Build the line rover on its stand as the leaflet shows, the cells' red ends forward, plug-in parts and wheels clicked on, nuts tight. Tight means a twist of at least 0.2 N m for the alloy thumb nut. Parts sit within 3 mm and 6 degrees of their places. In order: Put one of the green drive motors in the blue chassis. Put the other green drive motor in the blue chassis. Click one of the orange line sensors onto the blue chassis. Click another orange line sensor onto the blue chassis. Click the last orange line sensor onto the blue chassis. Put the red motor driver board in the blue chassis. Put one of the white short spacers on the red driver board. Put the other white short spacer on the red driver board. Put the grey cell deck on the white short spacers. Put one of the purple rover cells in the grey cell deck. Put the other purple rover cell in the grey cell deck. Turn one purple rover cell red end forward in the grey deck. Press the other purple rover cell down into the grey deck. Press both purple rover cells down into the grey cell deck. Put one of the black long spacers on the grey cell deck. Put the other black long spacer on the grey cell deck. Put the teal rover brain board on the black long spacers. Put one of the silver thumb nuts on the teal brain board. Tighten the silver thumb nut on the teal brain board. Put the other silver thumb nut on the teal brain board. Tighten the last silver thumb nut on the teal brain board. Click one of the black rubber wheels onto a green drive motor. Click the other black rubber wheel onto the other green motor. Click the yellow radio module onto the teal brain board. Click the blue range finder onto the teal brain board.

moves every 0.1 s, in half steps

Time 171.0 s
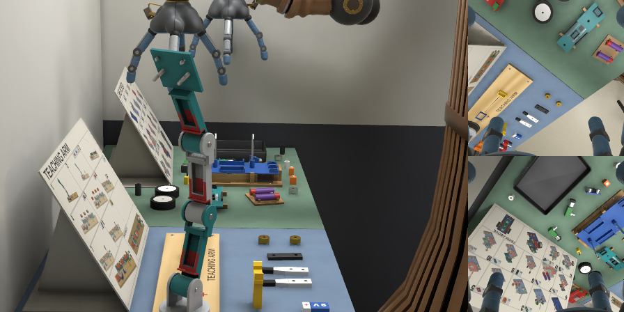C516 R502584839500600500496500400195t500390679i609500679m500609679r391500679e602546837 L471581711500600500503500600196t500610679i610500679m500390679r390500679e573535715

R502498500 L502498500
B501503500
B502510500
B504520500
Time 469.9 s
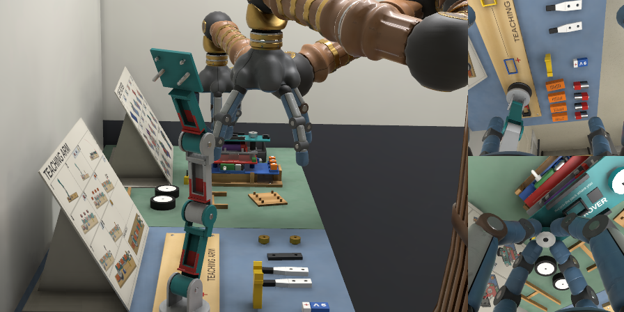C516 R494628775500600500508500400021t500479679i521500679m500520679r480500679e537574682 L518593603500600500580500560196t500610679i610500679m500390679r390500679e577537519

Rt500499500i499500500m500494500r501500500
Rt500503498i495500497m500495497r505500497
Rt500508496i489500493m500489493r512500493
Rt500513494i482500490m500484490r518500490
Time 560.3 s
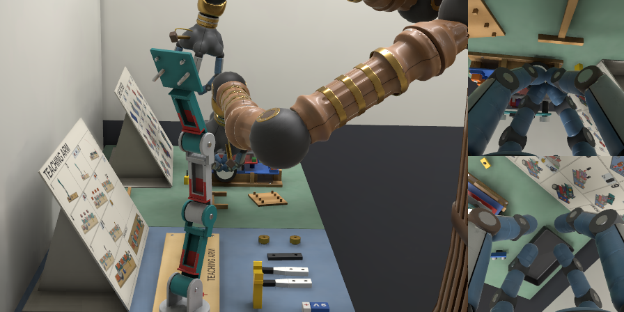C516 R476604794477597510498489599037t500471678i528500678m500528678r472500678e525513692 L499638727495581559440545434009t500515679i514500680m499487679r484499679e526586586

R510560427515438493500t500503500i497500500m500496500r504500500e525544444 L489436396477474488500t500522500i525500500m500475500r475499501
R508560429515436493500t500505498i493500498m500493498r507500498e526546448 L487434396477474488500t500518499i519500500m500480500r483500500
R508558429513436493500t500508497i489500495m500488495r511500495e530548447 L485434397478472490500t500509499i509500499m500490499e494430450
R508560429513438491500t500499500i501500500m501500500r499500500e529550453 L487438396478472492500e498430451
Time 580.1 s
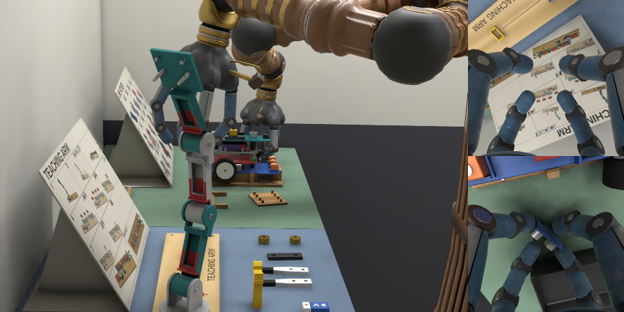C516 R524657808488599502443491582043t500468679i524500679m500531679r476500679e517554710 L482591600476597496522501403051t500535679i535500679m500465678r465500679e566535524

Ri494500500r505500500
Ri494500500r505500500
Ri494500499r506500499
Ri494500499r506500499
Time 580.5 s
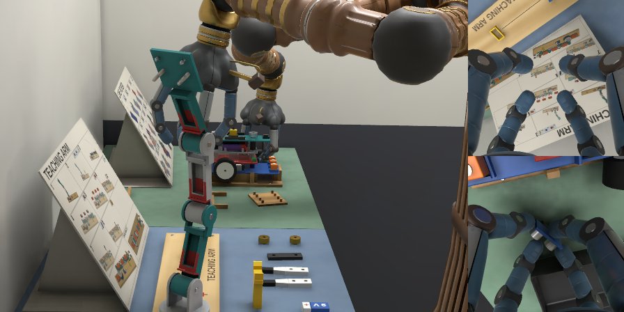C516 R524657808488599502443491582043t500468679i517500679m500531679r482500679e517554710 L482591600476597496522501403051t500535679i535500679m500465678r465500679e566535524

Ri494500500r505500500
Ri499500500r504500500
Ri498500499r501500500
Rt500506498i490500494m500492497r508500495
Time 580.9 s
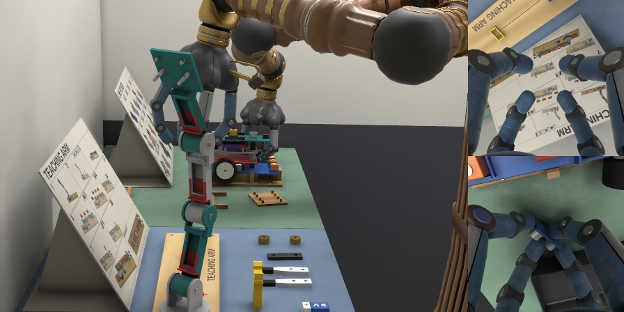C516 R524657808488599502443491582043t500468679i516500680m500531679r485500679e517554710 L482591600476597496522501403051t500535679i535500679m500465678r465500679e566535524

Rt500511495i482500490m500484493r515500490
hold
Ri483500490m501487494r513500492
hold
Rr512500493
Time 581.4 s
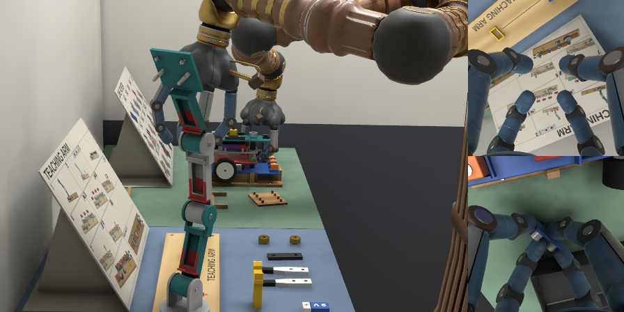C516 R524657808488599502443491582038t500470678i515500679m499528678r487500677e517554710 L482591600476597496522501403051t500535679i535500679m500465678r465500679e566535524

Rm502488494
R502496502
R502478502
R502456502
R502430500500502500500
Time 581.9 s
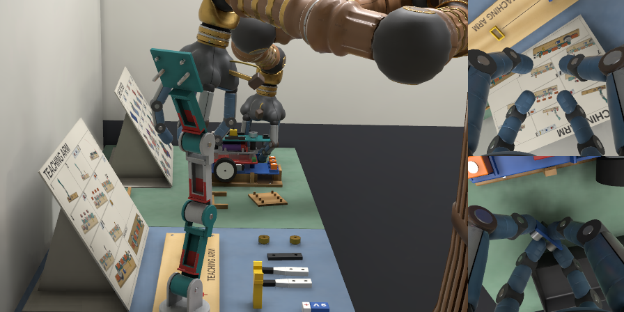C516 R524652808488599502443491582038t500470678i515500679m499528677r487500677e517551709 L482591600476597496522501403051t500535679i535500679m500465678r465500679e566535524

R503408495500504498500t500509496i481499489m503487494r512501493e498440482
R505396476498512498500e505424464
R510398459497524496500t500510495i479499487m503485492r514501491e516418448
R514418440497534495500t500512494i477500485m503483491r516501490e530424429
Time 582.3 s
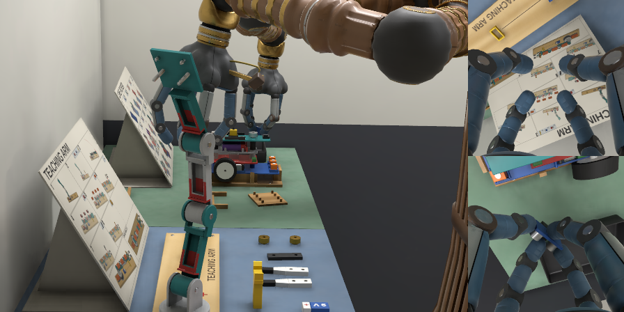C516 R525630802489599503451492587037t500470678i515500679m499528677r487500677e518535701 L482591600476597496522501403051t500535679i535500679m500465678r465500679e566535524

R516440427497540495500t500513494i476500485m503482491r517501490
R515460432497536495500
R511476445499530496500i477499485
R510488457499526496500
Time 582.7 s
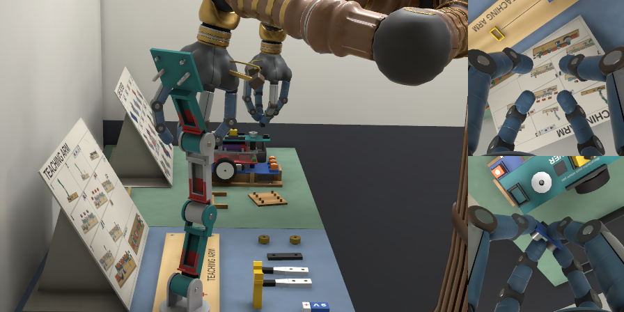C516 R528620788493600504476494597037t500471677i515500679m499527677r488500677e527526685 L483591600476597496522502403051t500535679i535500679m500465678r465500679e566536524

R509490462497522496500e529480462
R509492462497522496500e529478463
R509494462500520498500
R508502470500516498500
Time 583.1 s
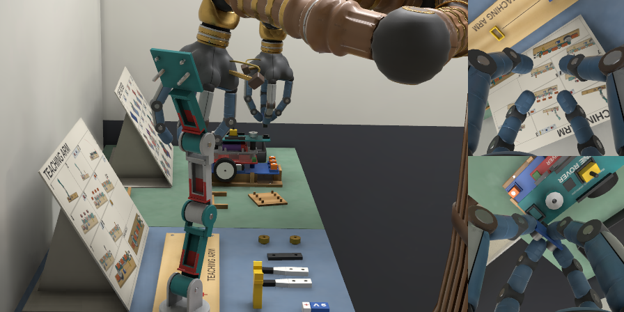C516 R529619779495600504493495600037t500471677i515500679m499527677r488500677e534522676 L482591600476597496522501403051t500535679i535500679m500465678r465500679e566535524

R506510478500512498500i476499485m504482491r516501490
R504510491t500510496i479499488m505485493r513501493
Rt500508496i481499489m505487494r510501494
Ri482499490m504489495r509501495
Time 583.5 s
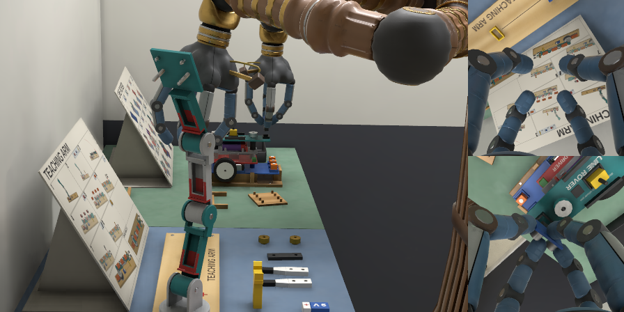C516 R529620775497600505498495600037t500470678i515500679m500527677r488500677e536522673 L482591600476597496522501403051t500535679i535500679m500465678r465500679e566535524

Rt500508496i481499488
R502500502
R502504502502502500500
R503508504
